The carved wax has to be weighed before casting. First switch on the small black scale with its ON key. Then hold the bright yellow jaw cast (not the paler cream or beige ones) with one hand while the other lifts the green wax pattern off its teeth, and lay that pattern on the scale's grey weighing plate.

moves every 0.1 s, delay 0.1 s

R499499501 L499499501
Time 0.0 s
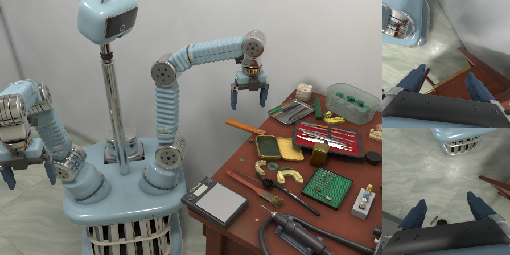C536 R396672423500600500599500516094e378647493 L552673518500600500599500516094e481645537

R499496501 L500496501
R500490501e500492500 L500490501e500492500
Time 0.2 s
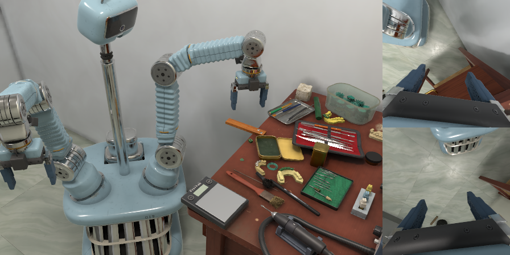C536 R396672423500600500599500516094e378647493 L552673518500600500599500516094e481645537

R500482500e500483500 L500482500e500483500
R499475500e501477500 L499475500e500477500
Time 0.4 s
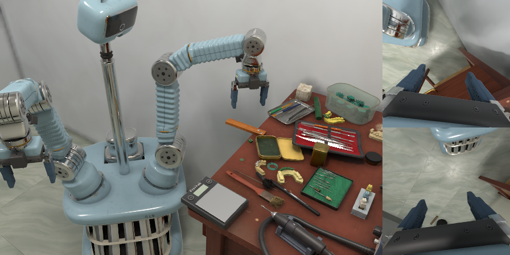C536 R396670423500600500599500516094e378647493 L552670518500600500599500516094e481644537

R499470501e503477498 L499470500e502477500
R500471501e502478498 L500471501e502477500
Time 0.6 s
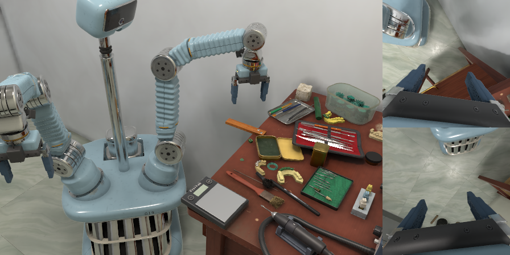C536 R396666423500600500599500516094e378642493 L552667518500600500599500516094e481640537

R500474501e501478499 L500475501e501477500
R499478500e500478500 L499478501e499478500
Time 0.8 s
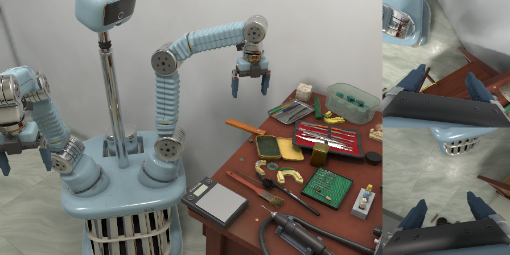C536 R396659423500600500599500516094e379637492 L552660518500600500599500516094e482635537

R499478501e500478501 L499477501e499478500
R499479501e499478501 L499478501e499478500
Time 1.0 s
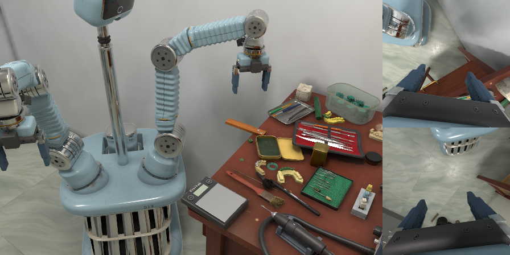C536 R396655423500600500599500516094e379633492 L552655518500600500599500516094e482631537

R500482501e497478502 L500482501e498478500
R500489501e497483502 L499489501e497484500
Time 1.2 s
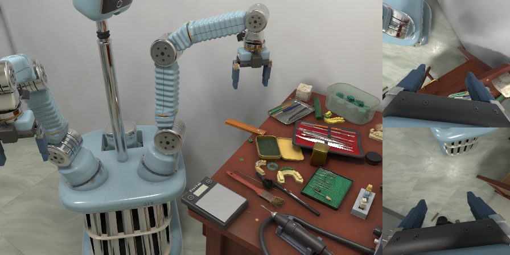C536 R396652423500600500599500516094e378628492 L552652518500600500599500516094e482626537

hold
hold
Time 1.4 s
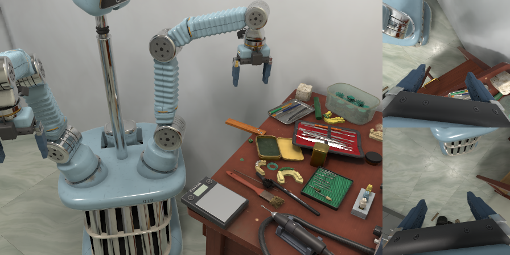C536 R396649423500600500599500516094e378624493 L552650518500600500599500516094e481622537

hold
hold
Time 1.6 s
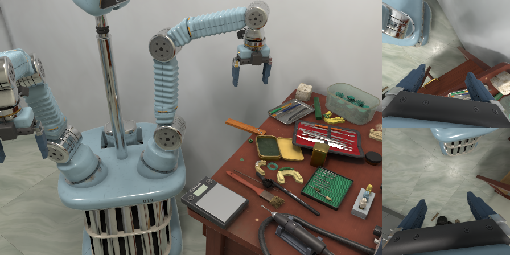C536 R396649423500600500599500516094e378624493 L552650518500600500599500516094e481622537

hold
R510497501501504497491 L505498498500504498494
R522497501501509493470 L510497495501509497479
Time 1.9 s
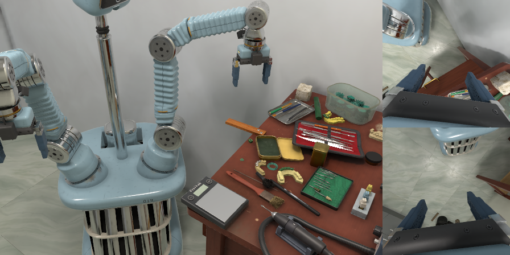C536 R396649423500600500599500516094e378624493 L552650518500600500599500516094e481622537

R539496501502515488500 L518496490502515495500
R550495502503519485472 L522495487503519493485
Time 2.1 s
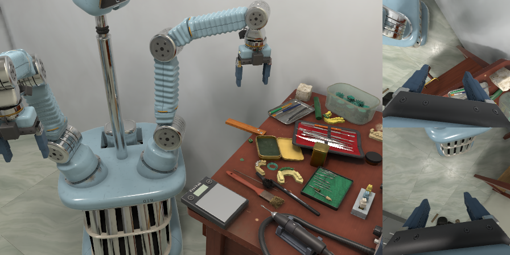C536 R399649423503600501599497513080e379624492 L553650517502600500599498513081e482622537

R557494502505522483500 L526495485503523492500
R559494502505523482484 L527494484503524492491
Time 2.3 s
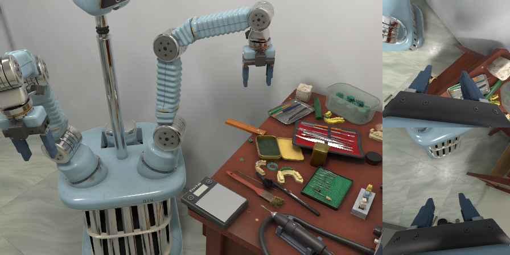C536 R407648423512599501599488501057e382624491 L557649515505600502600495501066e486622538

R561493502505524481500 L528494484503524491500
R561492502506523480489e511499505 L528494484504524491493
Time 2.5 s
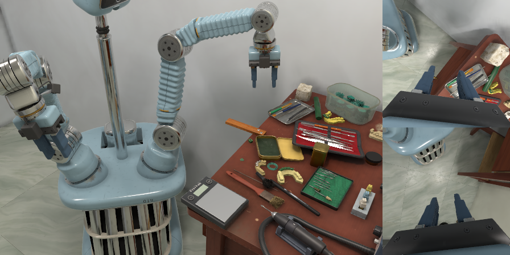C536 R422647423526596502595475481034e385625491 L564648511512599503597489480050e490623538

R561492502508523480500 L528494483505524491500
R561492501509522480489 L528494483505524492492
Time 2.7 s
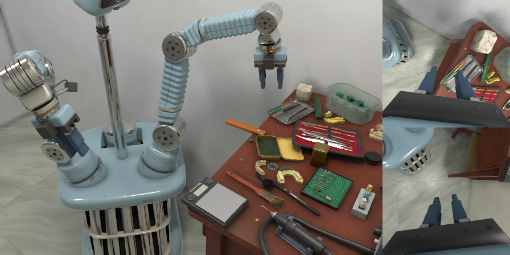C536 R435646423539592501586464465023e387624492 L570647507519598503592484464043e494623537

R562492501510522480500 L528494483506524492500
R561491501511521480488 L528494483507524491490
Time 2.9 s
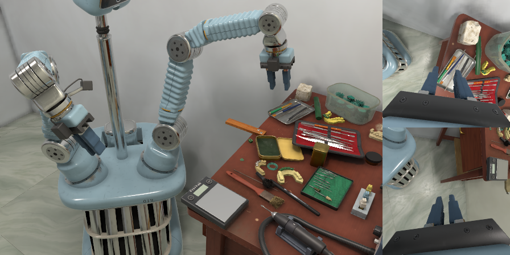C536 R447645423550586499574456450011e390625493 L576646504524597503583481448035e498624536

R560491501513519480500 L527494484508523491500
R559491501514518480500 L527493483508523491500
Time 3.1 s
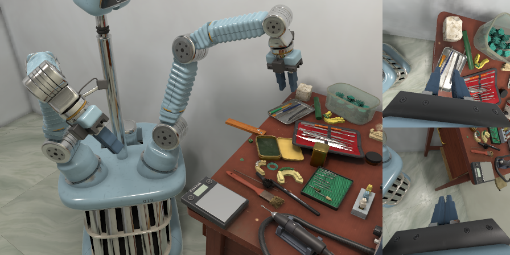C536 R457644423559581498564452439005e392625493 L580646501529596503575480437029e502624535

R559491501515518479500e517502504 L528493483508523491500
R558490501515517479500 L527493483509522492500
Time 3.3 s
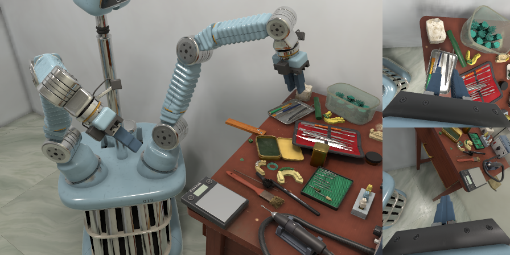C536 R472642423571571496544452425000e395625493 L587644497536593503559480422025e506625533

R559491500515517479500 L528493483510522491500
R557492497514516481500 L528494482509522491500
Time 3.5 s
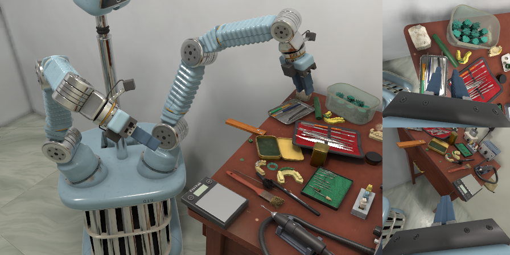C536 R481641423577563495532454417000e399626494 L592644494541591503548481415025e510627531

R551498489511512486500 L529496484507519493500
R542503481506507491500 L529499485506514495500
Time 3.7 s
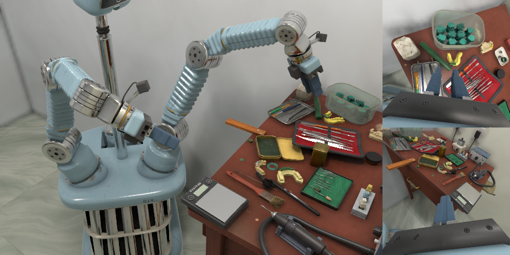C536 R496640423586550491513462409000e403627494 L599642489548588502529486405025e513628529

R531506480 L525502487503507496500
R519505484 L518502492501503498500
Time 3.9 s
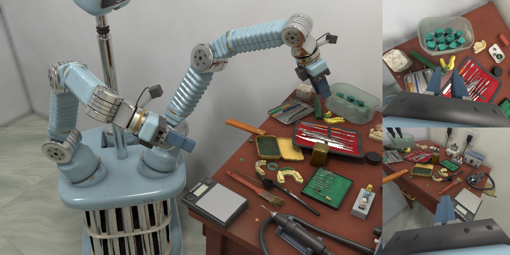C536 R505640419588546489506466406000e409629491 L605642486550586500519490402025e518630526

R508501492 L508499497
R502499497500500499500
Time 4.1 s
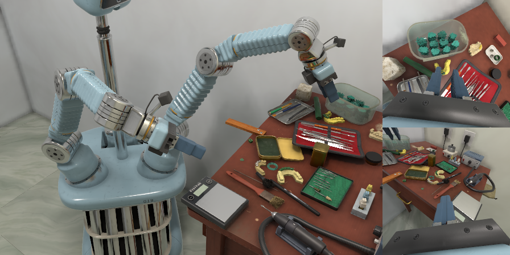C536 R510642416589545488505466406000e413632487 L609643484552586500516490402025e522632524

L499498501
hold
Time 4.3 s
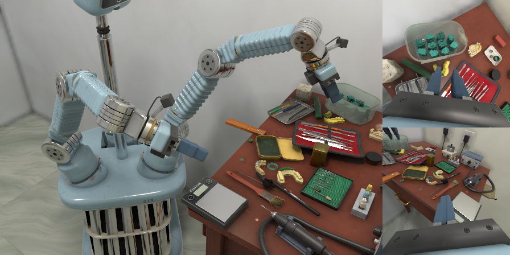C536 R511642415589544488505466406000e414633486 L610643483552586500516490402025e523633523

hold
hold
